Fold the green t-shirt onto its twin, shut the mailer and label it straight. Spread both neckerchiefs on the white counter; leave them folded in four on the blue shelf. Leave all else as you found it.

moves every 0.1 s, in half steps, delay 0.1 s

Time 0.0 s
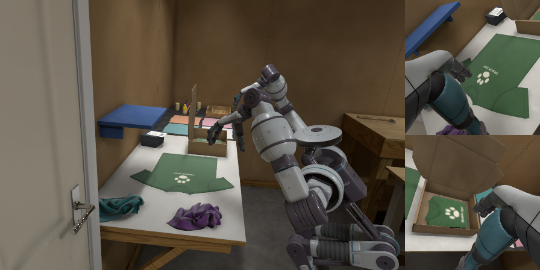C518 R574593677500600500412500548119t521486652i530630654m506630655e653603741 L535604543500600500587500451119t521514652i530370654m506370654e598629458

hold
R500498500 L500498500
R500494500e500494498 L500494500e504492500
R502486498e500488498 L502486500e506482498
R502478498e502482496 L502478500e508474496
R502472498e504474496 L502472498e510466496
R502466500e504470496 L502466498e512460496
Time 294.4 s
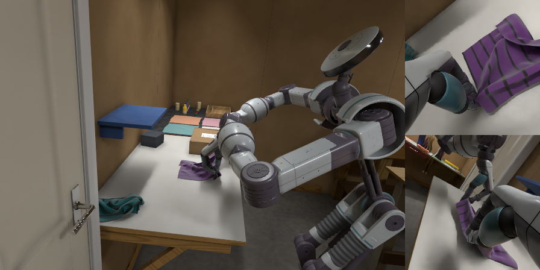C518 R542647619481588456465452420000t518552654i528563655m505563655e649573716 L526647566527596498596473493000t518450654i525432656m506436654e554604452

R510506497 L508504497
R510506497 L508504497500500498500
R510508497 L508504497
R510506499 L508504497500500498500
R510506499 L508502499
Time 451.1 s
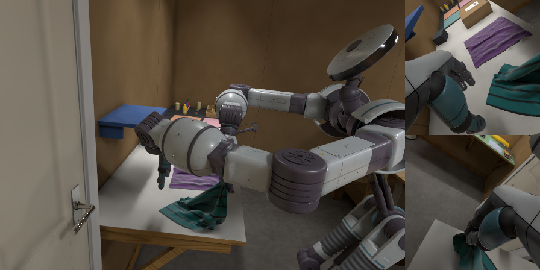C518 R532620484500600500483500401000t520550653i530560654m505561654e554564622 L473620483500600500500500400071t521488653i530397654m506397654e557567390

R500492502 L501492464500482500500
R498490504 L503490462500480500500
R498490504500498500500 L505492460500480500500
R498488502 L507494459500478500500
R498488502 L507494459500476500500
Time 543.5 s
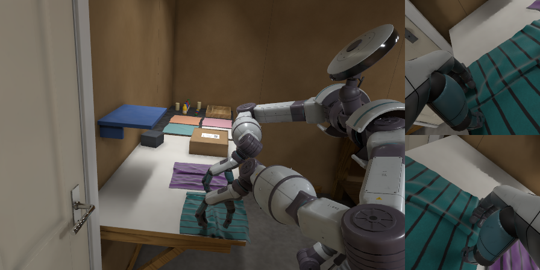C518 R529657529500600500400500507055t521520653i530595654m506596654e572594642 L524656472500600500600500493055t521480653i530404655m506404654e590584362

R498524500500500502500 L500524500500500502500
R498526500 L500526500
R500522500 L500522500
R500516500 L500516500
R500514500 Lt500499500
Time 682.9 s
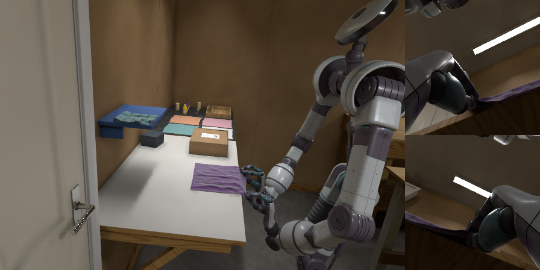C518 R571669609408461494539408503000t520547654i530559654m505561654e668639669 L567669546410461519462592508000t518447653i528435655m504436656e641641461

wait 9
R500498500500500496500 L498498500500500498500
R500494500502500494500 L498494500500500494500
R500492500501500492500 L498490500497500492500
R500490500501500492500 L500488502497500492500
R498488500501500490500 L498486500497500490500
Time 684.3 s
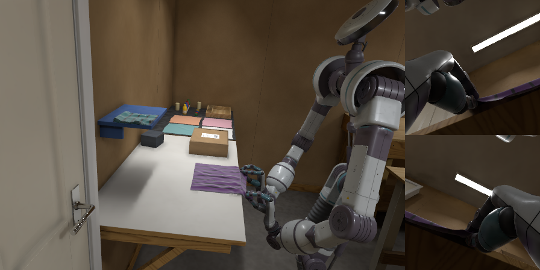C518 R571668609407464494536407502000t520547654i530559654m505561654e669638672 L567669546409464519465593508000t518447653i528435655m504436656e642641459

R498486500501500488500 L496486500497500488500
R498484500501500486500e524486522 L496484500497500486500
R498484500501500486500 L496482500497500486500
R496482502501502484500 L496480500497500484500
R496482500501500482500 L494480500497500484500
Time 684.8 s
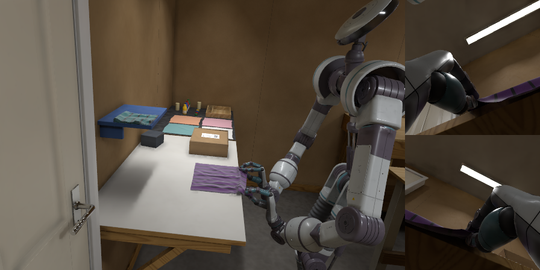C518 R570665609403475494525403501000t520547653i530559654m505561654e674634677 L566665546405475520476597505000t518447653i528435655m504436656e644638452

R496480500501500480500 L494478500497500482500
R494478500503500480500 L492478501495498480500
R494476500503500480500 L492476501494500478500
R494476500500500478500 L490476501496500478500
R492476503500500474500 L488474499496500476500
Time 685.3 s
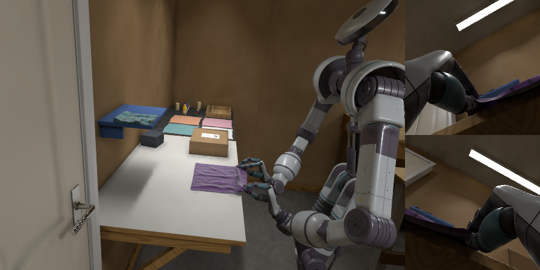C518 R568660609400493495507400500000t520547653i530559654m505561654e679628686 L564660546402493519493600501000t518447653i528435655m504436656e646633444

R488474503500500474500 L488474499498500474500
R488474503498500474500 L488474499498500472500
R488476501498500474500 L486474501498500474500
R486474501498500474500 L484474501498500474500
R484474501498500474500 L484474501498500474500
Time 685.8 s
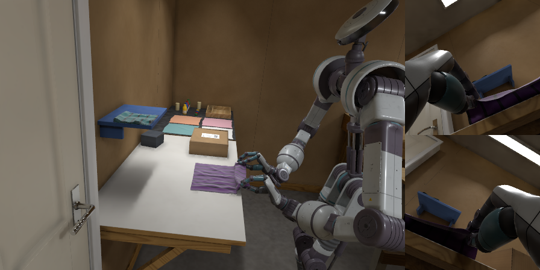C518 R565655609401517495483401501000t520548653i530559654m505561654e683621694 L560654547403516519516599499000t518447653i528435655m504436656e649628435

R484476501498500472500 L484476499498500474500
R484478501498500472500 L484476499498500474500
R482476503498500474500 L484478501498502472500
R482476501498500474500 L482478499498500472500
R480476501498500474500 L482478499498500474500
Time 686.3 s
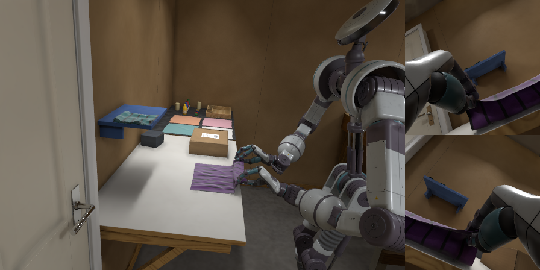C518 R561649610408540495460408503000t520548653i530559654m505561655e684615700 L556649547410539519540592497000t518447653i528435655m504436656e649623430

R480478501498500472500 L482478501498500474500
R480478501498500472500 L480480501498500474500e479484488
R480480501498500474500 L480480499498500472500e473484490
R480480501498500474500 L478478500498500472500
R478480502498500472500 L478480502498500472500
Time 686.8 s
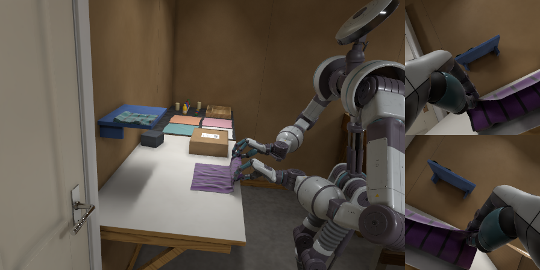C518 R556645610421561494439421504000t520548653i530559654m505561655e681610704 L552645547422560518560580496000t518447653i528435655m504437656e645620427

R478476502498500472500 L478478502498500474500
R480480501498500474500e457478519 L480480501498500474500
R488488501499500484500 L488486501499500484500
hold
R502500500
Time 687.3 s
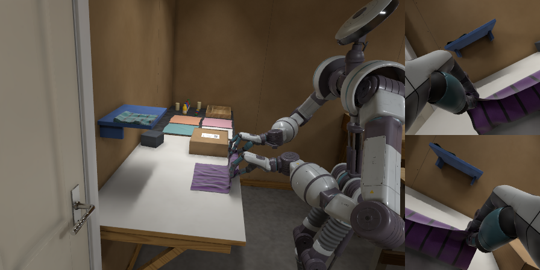C518 R552641610435576493424436506000t520548653i530559654m505561655e672606708 L547640548437576517576565495000t518447653i528435655m504437656e638617426

hold
hold
hold
R488494501499500488500 L488494501499500488500
R480486501498500478500 L478486502498500478500
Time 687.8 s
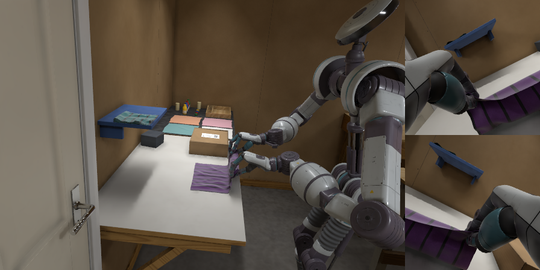C518 R552641610436576493424436506000t520548653i530559654m505561655e672606708 L548640547437576517576565495000t518447653i528435655m504437656e638617426

R474480502498500474500 L472480502498500472500e446480502
R474484502498500472500 L474486502498500470500e444480504
R472484502498500472500 L474484502498500472500e444482506
R474486502498500472500 L476486502498502472500
R474488502498500472500 L472488502498502472500
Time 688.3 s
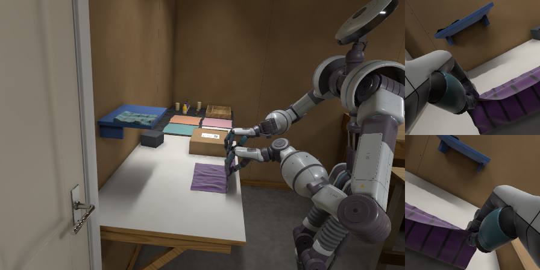C518 R546637611454588492411454507000t520548653i530559654m505561655e660602710 L542637548455588515589546494000t518447653i528435655m504437656e626613428

R472488502498498472500 L470490502498500472500
R470494502498498472500 L470494502498500472500
R468496502498500472500e441486494 L470498502498500472500
R466500503498500472500e441488490 L468500502498500474500
R464502503498500472500e443492488 L466502503498500474500
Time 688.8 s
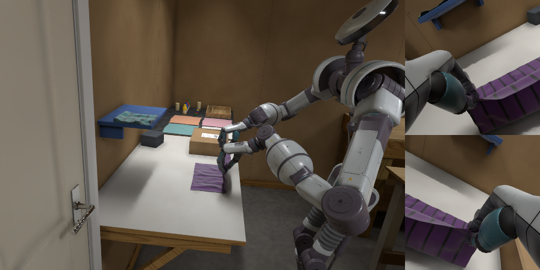C518 R540636611477597490403478507000t520548653i530560654m505562655e646599709 L536636548478597514597523493000t518447653i528435655m504437656e613610431

R464506503498500472500e447496484 L464506503498500472500
R464508503498500474500e446498480 L462508503498500472500
R462510503498500474500 L462510503498500474500
R464514503498500474500 L464512503498500476500
R464512503498500478500 L464510503498500478500
